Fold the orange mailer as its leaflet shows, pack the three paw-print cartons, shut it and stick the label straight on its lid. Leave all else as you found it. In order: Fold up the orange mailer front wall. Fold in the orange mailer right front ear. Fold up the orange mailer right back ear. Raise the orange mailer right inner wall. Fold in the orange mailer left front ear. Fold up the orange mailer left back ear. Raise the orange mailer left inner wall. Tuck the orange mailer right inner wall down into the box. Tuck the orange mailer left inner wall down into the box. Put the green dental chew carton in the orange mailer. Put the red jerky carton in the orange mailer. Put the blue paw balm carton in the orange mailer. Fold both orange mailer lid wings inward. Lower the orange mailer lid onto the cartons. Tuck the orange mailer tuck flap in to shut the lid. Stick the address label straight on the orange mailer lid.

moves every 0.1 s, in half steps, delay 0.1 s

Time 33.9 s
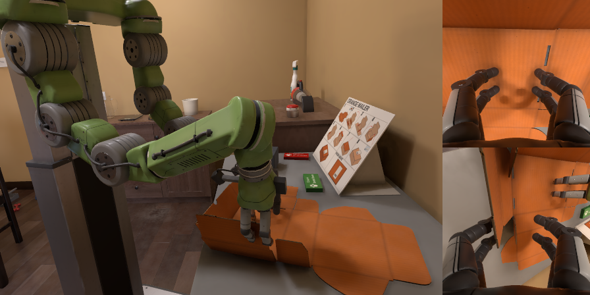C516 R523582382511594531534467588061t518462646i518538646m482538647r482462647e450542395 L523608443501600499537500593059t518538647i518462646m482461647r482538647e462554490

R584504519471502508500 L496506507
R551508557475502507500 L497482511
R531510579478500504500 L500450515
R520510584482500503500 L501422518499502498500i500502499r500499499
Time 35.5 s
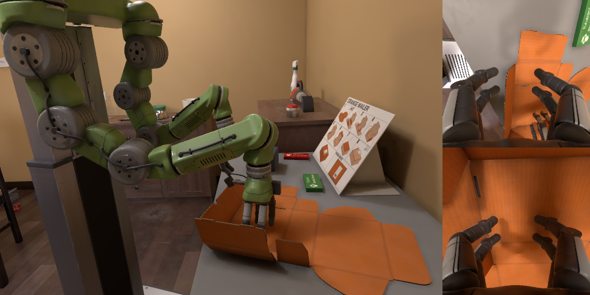C516 R518605413500600500536500593061t518462646i518538646m482538647r482462647e442553416 L509588484526596489590472467060t518538647i518462646m482462647r482538647e430563513

R498534499 L525562491
R498528499 L534574487
R496530499 L526552489
Rr500501501
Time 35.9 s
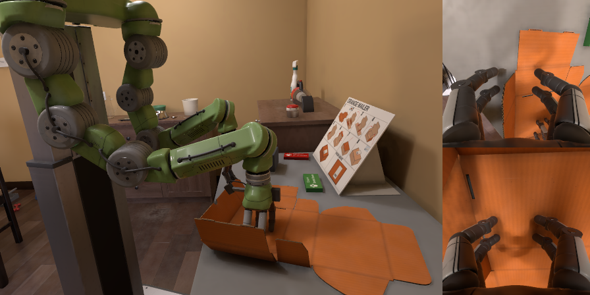C516 R518608413501600500537500593060t518461646i518538646m482537646r482461646e441555416 L514601482525596490590473465060t518538647i518462646m482462647r482538647e429566513

Rt500501501m500502501
Rt501501501i500501502 L501502498
hold
Rt501502501r500502501
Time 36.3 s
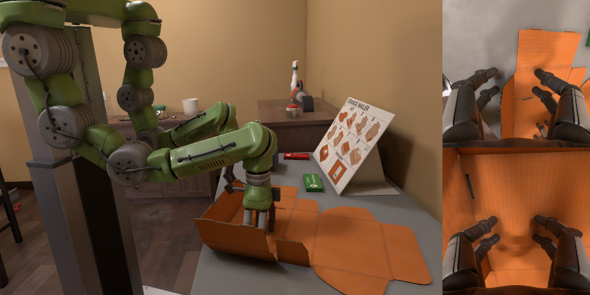C516 R518608413501600500537500593060t518461646i518537646m482537646r482461646e442555416 L514602482526596490589472465060t518538647i518462646m482462647r482538647e430566513

Ri500502502m500503501
hold
Rr500502501
Rm500504501
Rr500502501
Rt500502500
Ri500502502
Rm500504501 L506502498
Rr500503502 L507502496
